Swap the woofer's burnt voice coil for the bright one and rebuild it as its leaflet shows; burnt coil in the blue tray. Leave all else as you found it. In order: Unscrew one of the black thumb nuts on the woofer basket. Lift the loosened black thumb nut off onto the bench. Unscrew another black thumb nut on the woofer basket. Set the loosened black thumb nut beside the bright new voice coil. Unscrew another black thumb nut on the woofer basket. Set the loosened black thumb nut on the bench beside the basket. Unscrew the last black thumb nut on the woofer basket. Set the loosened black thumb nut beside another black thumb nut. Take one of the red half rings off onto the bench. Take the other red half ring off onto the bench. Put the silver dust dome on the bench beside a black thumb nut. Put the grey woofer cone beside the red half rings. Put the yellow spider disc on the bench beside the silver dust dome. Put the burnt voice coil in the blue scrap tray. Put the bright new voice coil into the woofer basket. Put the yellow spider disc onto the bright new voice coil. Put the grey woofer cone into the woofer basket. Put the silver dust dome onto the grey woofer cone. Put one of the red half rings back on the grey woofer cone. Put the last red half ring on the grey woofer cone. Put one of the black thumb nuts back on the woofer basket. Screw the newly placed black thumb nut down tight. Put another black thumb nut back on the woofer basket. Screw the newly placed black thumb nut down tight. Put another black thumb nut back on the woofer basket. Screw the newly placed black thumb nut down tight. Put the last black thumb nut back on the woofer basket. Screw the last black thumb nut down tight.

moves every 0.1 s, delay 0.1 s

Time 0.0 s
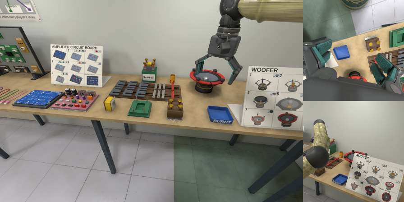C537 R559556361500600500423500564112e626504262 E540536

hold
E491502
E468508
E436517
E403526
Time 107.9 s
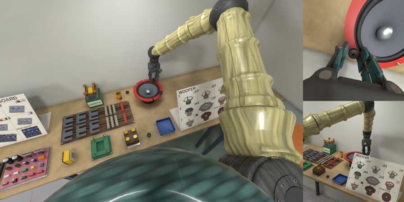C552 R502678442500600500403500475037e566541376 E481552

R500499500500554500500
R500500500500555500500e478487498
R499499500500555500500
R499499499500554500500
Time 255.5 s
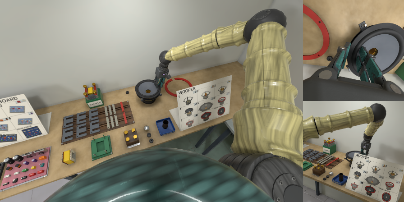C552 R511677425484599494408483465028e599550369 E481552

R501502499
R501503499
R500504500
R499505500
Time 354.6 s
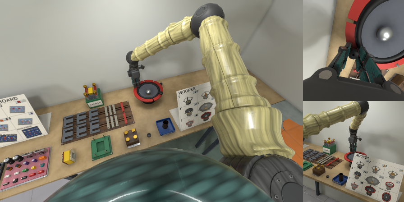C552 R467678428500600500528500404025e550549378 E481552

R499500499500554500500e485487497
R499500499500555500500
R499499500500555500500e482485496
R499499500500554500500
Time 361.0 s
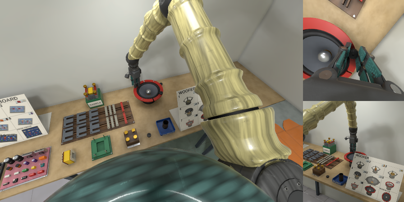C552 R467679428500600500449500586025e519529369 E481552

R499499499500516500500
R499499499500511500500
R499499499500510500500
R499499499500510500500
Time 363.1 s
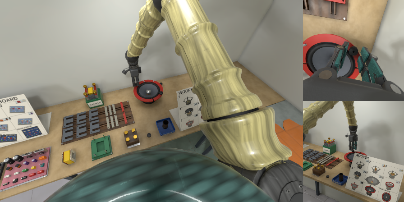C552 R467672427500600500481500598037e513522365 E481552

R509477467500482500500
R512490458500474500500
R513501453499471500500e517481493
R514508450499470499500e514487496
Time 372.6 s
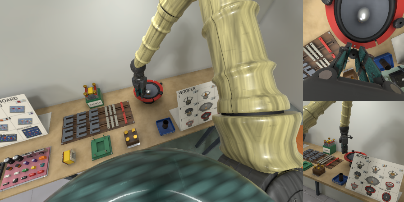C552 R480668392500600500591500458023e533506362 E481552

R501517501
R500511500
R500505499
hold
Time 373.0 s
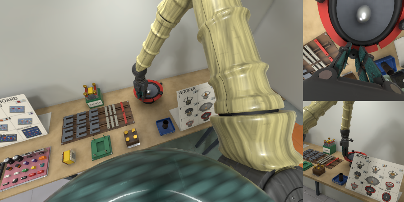C552 R481675393500600500591500458023e531511364 E481552

hold
hold
R500501500
R500502500
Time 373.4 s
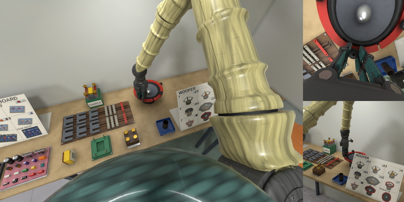C552 R481675393500600500591500458023e531511364 E481552

R500503500
R500504500
R500504500
R500504500
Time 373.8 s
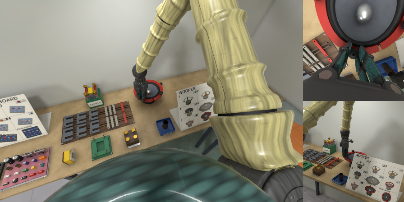C552 R481677393500600500591500458023e530513364 E481552

R500504500
hold
hold
R500500500
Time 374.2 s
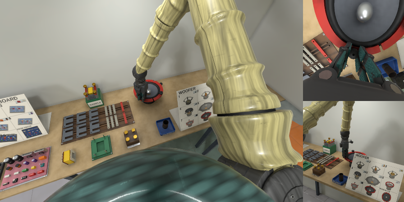C552 R481678393500600500591500458023e530514365 E481552

hold
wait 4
R500500500500519500500
R500500500500539500500
R500500500500549500500
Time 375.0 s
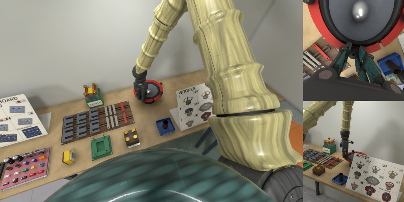C552 R481678393500600500575500434023e525512363 E481552

R499500500500553500500
R500500500500554500500
R500500500500554500500
R500500500500554500500
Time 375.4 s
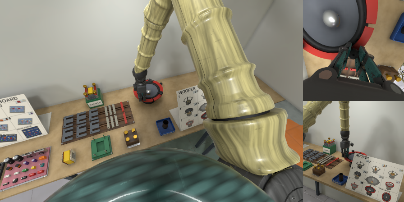C552 R481678393500600500503500400023e513509358 E481552

R499500499500554500500
R499500499500554500500
R499500499500554500500
R499500499500555500500
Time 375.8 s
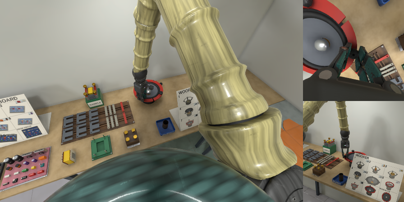C552 R481678393500600500428500431023e502508353 E481552

R499500499500554500500
R499500499500554500500
R499500499500554500500
R499500499500554500500
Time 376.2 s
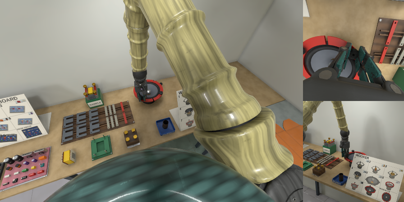C552 R481678393500600500400500497023e493509349 E481552

R499500499500554501500
R499500499500554501500
R499500499500553500500
R499500499500547500500e485504492
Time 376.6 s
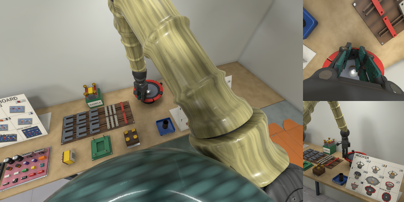C552 R481678393500600500438500579023e479512341 E481552

R499500499500535500514e504499502
R500500499500503501500
R500499500500470500500
R500499500500453500500
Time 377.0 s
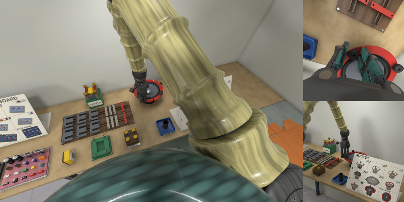C552 R481678393500600500452500588037e481511343 E481552

R500500500500447500500
R500500500500445500500
R501500500500445500500
R500499500500446500500
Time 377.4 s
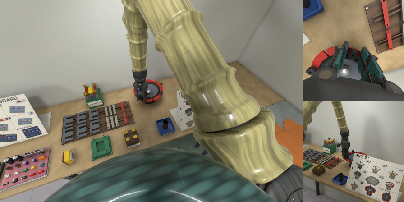C552 R481678393500600500403500526037e492509348 E481552

R499499500500446500500
R500500500500446500500
R501500500500446500500
R500500500500446500500
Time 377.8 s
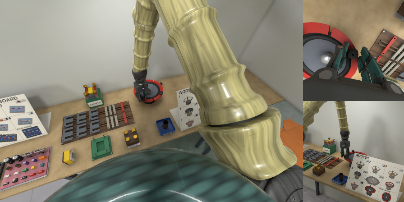C552 R481678393500600500416500445037e503508354 E481552

R500500500500446500500
R500500500501446500500
R500500500501446500500
R500500499500446499500
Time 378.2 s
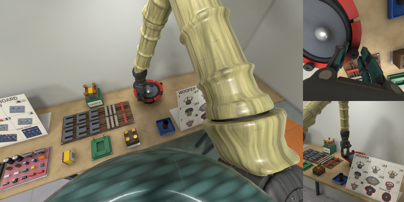C552 R481678393500600500495500400037e517510360 E481552

R500500499500446499500
R500500500500446500500
R500500500500447500500
R501500500500454500500
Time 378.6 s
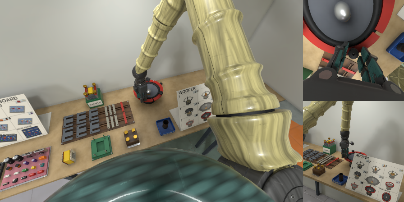C552 R481678393500600500563500422037e527513364 E481552

R500500500500466500482
R499500500500498500500
R499499499500530500500
R499499499500547500500
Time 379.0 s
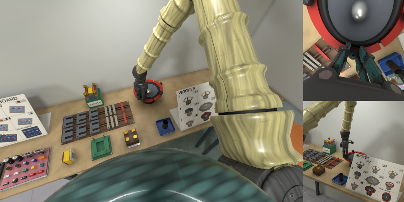C552 R481678393500600500581500441024e534516366 E481552

R499499500500553500500
R499499500500555500500
R499499500500555500494
R499499500500555500500
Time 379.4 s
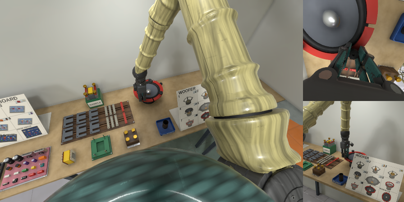C552 R481678393500600500503500400023e518511361 E481552

R499499500500554500500
R499499500500554500500
R499499500500555500500
R499499500500555500500
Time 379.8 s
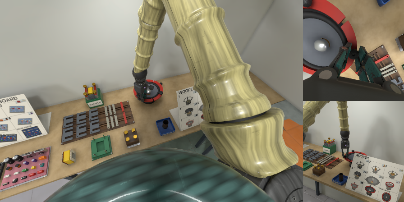C552 R481678393500600500435500424023e509509357 E481552

R499499500500554500500
R499499500500554500500
R499499500500555500500
R499499500500554500500
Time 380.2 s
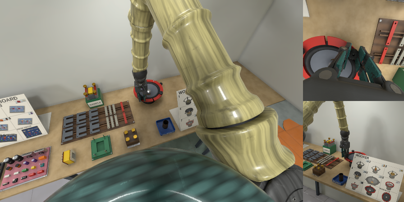C552 R481678393500600500400500497023e498509352 E481552

R499499500500554500500
R499499500500554500500
R499499500500553500500
R499499500500547500500
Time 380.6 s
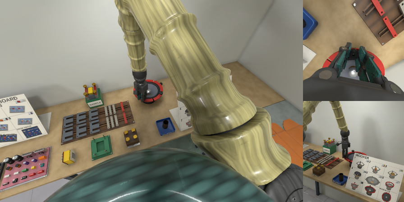C552 R481678393500600499438501578023e485511345 E481552

R499499500501538500500
R499499500501522500500
hold
hold
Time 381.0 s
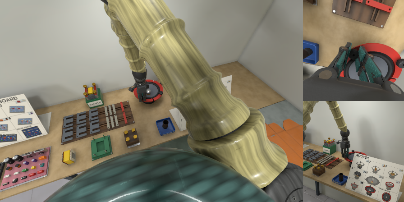C552 R481678393500600500471500596023e479512342 E481552

R500500500500500500500
hold
hold
hold
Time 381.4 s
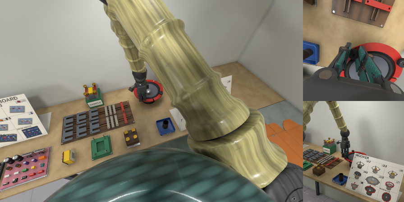C552 R482678393500600500472500596023e479512342 E481552

R500499500500479500514
R499499500500459500500
R500499500500450500500
R501499499500446500500
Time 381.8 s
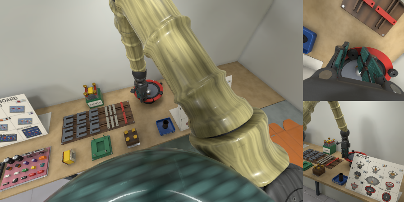C552 R481678393500600500430501571037e486510345 E481552

R500499500500445500500
R500500500500445500500
R500500500500446500500
R500500500500446500500
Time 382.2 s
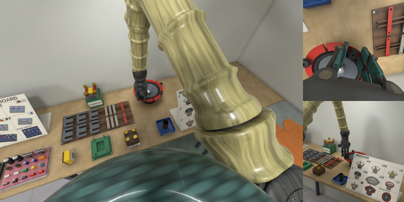C552 R481678393500600500400500495037e497509351 E481552

R500500500500446500500
R500500499500446500500
R500500499500446500500
R500500500500446500500
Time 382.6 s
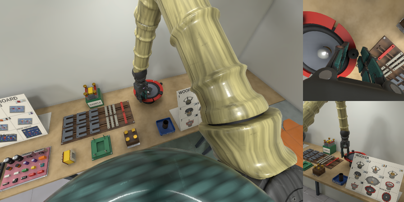C552 R481678393500600500430500429037e505509355 E481552

R500500500500446500500
R500500500500446500500
R501500500500446500500
R500500500500446500500
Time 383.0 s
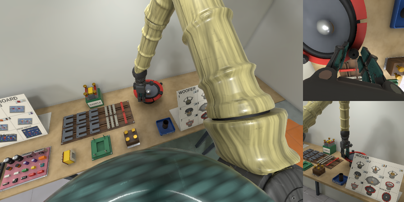C552 R481678393500600500506500400037e517510360 E481552

R500500500500446500500
R500499500500447500500
R500499500500454500500
R500500499500466500482
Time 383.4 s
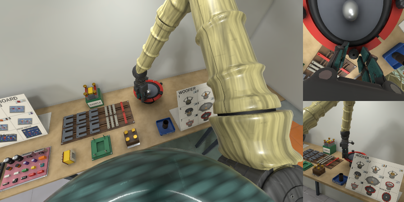C552 R481678393500600500576500436037e531514365 E481552

R500500499500498500500
R499500500500530500500
R499500499500547500500
R499499499500554500500
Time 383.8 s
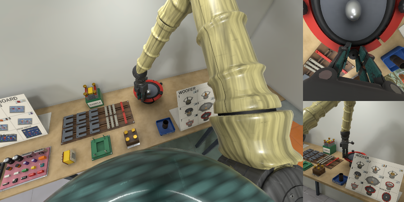C552 R482678393500600500561500421025e529514365 E481552

R499499500500555500492
R499499500501555500500
R498499500500555500500
R498499500500555500500
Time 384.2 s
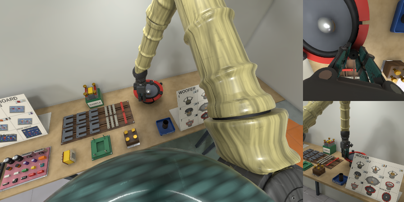C552 R482678393500600500493500400025e518511361 E481552

R498499500500555500500
R498499501500555500500
R498499501500555500500
R498499501500555500500
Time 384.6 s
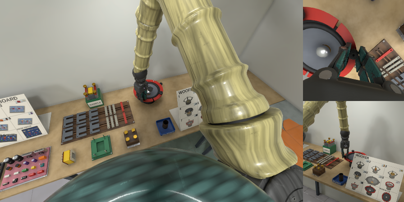C552 R482678393500600500421500438025e506509356 E481552

R499499501500555500500
R499499501501556500500
R499499501501556500500
R499499501500555500500
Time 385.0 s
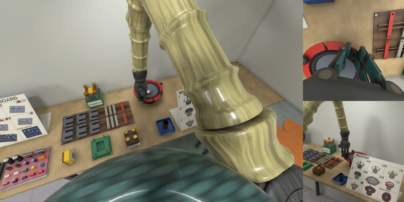C552 R482678393500600500404500528025e493509349 E481552

R499499501500555500500
R500499501500554500500
R500499501500548500500
R500499501501535499512e485503492
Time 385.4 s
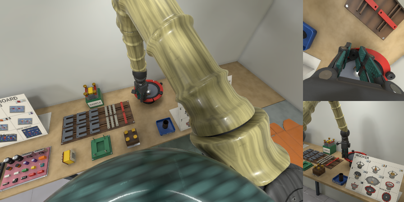C552 R481678393500600499445500584025e485510345 E481552

R500499501501503499500
R500499501500471500500
R501500500500453500500
R501500500500447500500
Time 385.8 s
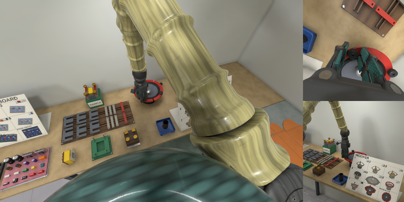C552 R481678393500600500437500578037e485511345 E481552

R499500499500445500500
R499500499500445500500
R500500500500446500500
R501500500500446500500
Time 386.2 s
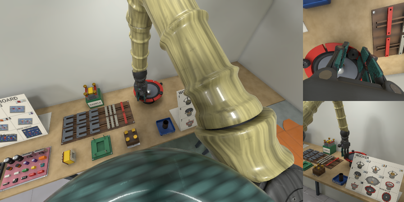C552 R481679393500600500400500505037e496509351 E481552

R500499500500446500500
R500499500500446500500
R500500500501446500500
R500500500501446500500
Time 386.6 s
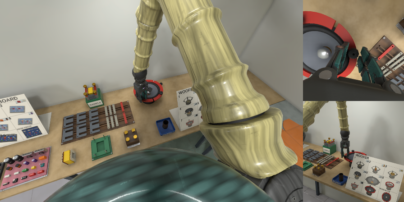C552 R481678393500600500437500422037e509509357 E481552

R500500500500446500500
R500500499500446499500
R501500499500446499500
R500500500500446500500
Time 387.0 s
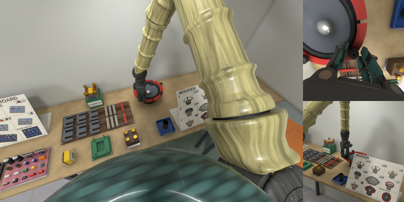C552 R481678393500600500505500400037e518511360 E481552

R500500500500446500500
R500500500500447500500
R500500500500453500500
R500500500500465500482
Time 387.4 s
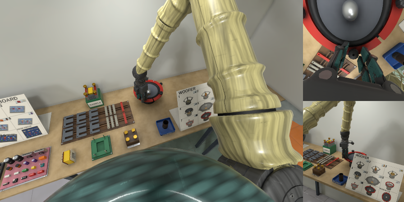C552 R481678393500600500576500435037e532515366 E481552

R500500500500498500500
R499500500500531500500
R499499499500547500500
R498499499500553500500
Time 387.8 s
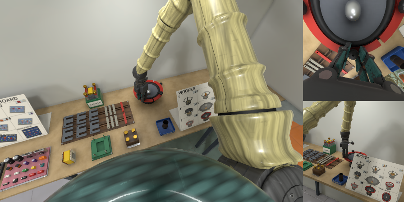C552 R481679393500600500569500428025e533516366 E481552

R498499500500555500492
R498499500500556500500
R498499500500556500500
R498499501500555500500
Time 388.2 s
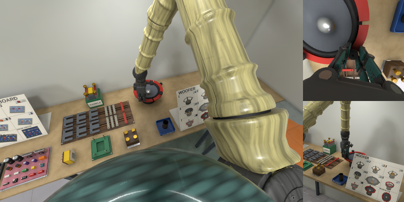C552 R482679393500600500493500400025e519511362 E481552

R498499501501555500500
R499499501501556500500
R499499501500556500500
R499499502500555500500
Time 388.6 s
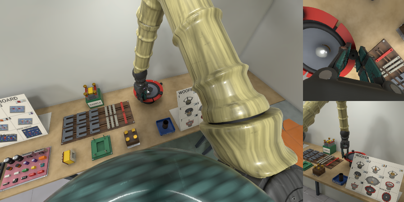C552 R481679393500600500415500447025e505509355 E481552

R500499502500555500500
R500499502501555500500
R500499502501556500500
R500499502500556500500
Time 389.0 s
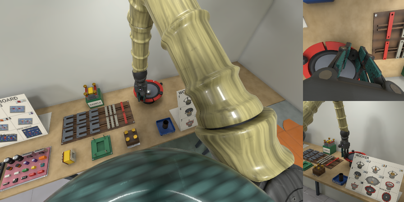C552 R481679393500600500401500516025e497509351 E481552

R501499501500556500500
R501499501500555499500
R501499501500548499500
R501499500500539499500
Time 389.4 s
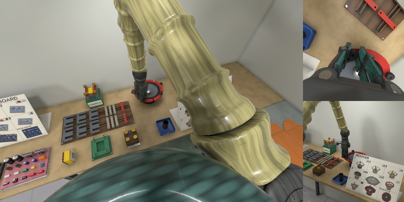C552 R481679393499600499445500583025e487510346 E481552

R502499500500523499500
R502499500500508499500
hold
hold
